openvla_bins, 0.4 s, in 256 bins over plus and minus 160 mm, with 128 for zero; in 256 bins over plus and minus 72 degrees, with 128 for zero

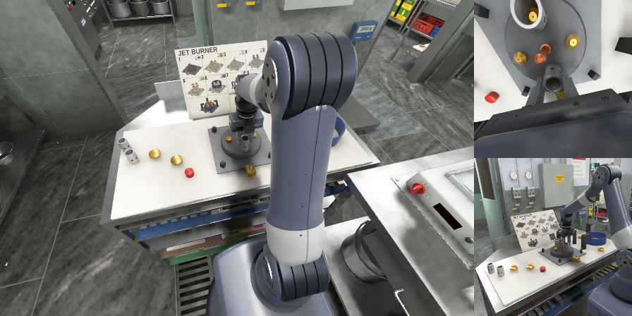R 30 -68 748, -1 62 79, 97 -19 16, 35. Base. Head -14 52. Camera 647, 0 -61 -79

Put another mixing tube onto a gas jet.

128 129 128 128 128 128 115 128 128 128 128 128
